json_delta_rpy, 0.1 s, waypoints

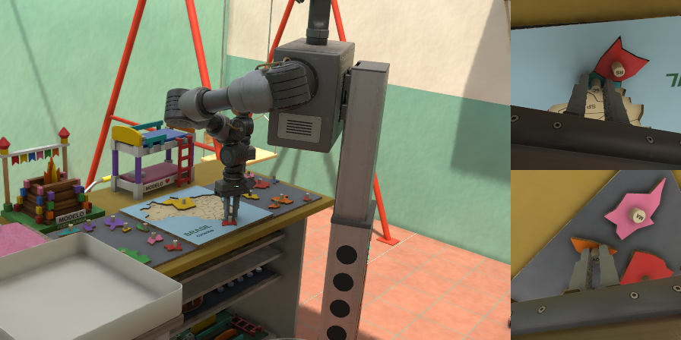R 386 -457 31, 0 0 -100, -80 -60 0, 11. L 292 -53 36, 0 0 -100, 65 76 0, 21. Base. Camera -234 1707 798, 24 -92 -31, -96 -27 7

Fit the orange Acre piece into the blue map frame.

{"right": {"position": {"x": 0.0, "y": 0.0, "z": 4.0}, "grip": 0.00}, "left": {"position": {"x": 0.0, "y": 0.0, "z": 4.0}, "rotation": {"roll": 0.0, "pitch": 0.0, "yaw": 0.5}}}
